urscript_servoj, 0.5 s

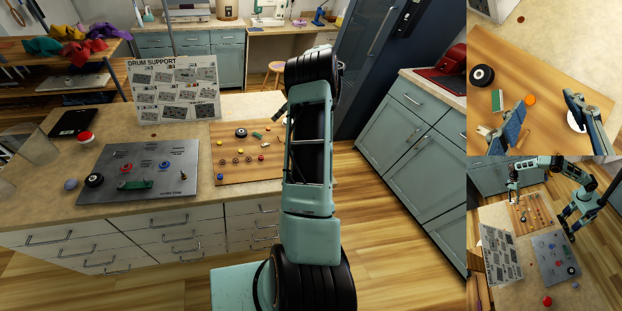R joints 12 54 -30 63 56 71 82, 682 -196 94, 31 34 -88, 73 -69 -1, 67. Torso joints 337. Base. Camera -2 123 611, 66 -10 -74, -15 -99 0
servoj([0.2127, 0.9474, -0.5295, 1.0952, 0.9701, 1.2386, 1.4360])
rq_move(131)
set_torso([0.337])
set_base([0.000, 0.000, 0.0000])

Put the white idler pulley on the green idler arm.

servoj([0.3538, 1.1112, -0.5190, 0.7980, 0.9765, 1.3143, 1.5141])
set_base([0.000, 0.000, 0.0001])
